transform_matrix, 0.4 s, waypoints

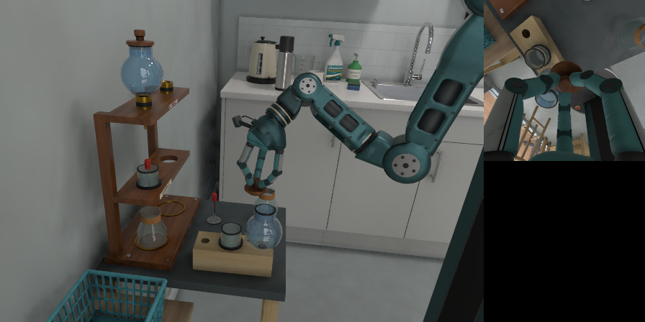R 459 -95 206, 16 2 -99, -89 -43 -15, 15, tips 0 -16 152, 14 8 152, -13 7 152. Camera 493 678 588, 0 -92 -40, -100 -3 5
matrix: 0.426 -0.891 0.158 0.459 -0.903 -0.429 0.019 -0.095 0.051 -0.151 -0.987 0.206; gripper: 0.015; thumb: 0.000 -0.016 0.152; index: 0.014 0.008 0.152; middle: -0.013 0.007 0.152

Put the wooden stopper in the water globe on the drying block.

matrix: 0.618 -0.779 0.109 0.439 -0.786 -0.617 0.042 -0.038 0.034 -0.112 -0.993 0.239; gripper: 0.001; thumb: 0.000 -0.002 0.145; index: -0.003 -0.003 0.142; middle: 0.004 -0.002 0.141
